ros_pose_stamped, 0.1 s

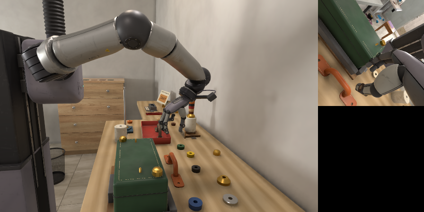R 452 -171 949, 0 1 -100, -99 -15 0, 38, tips 13 14 105, 19 64 106, 5 65 105, -9 34 55. Base. Camera 292 -783 1168, 17 96 -21, 99 -17 2
pose: {position: {x: 0.4516, y: -0.1708, z: 0.9485}, orientation: {x: -0.757, y: 0.653, z: 0.003, w: 0.004}}
gripper: {position: 0.0384}
thumb: {thumb_x: 0.0128, thumb_y: 0.0136, thumb_z: 0.1046}
index: {index_x: 0.0195, index_y: 0.0644, index_z: 0.1055}
middle: {middle_x: 0.0047, middle_y: 0.0647, middle_z: 0.1053}
ring: {ring_x: -0.0086, ring_y: 0.0339, ring_z: 0.0551}
base: {forward: 0.0000, left: 0.0000, turn_left: 0.000}

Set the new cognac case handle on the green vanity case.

pose: {position: {x: 0.4516, y: -0.1779, z: 0.9066}, orientation: {x: -0.703, y: 0.711, z: -0.001, w: 0.003}}
thumb: {thumb_x: 0.0129, thumb_y: 0.0132, thumb_z: 0.1046}
index: {index_x: 0.0194, index_y: 0.0644, index_z: 0.1055}
ring: {ring_x: -0.0086, ring_y: 0.0339, ring_z: 0.0548}
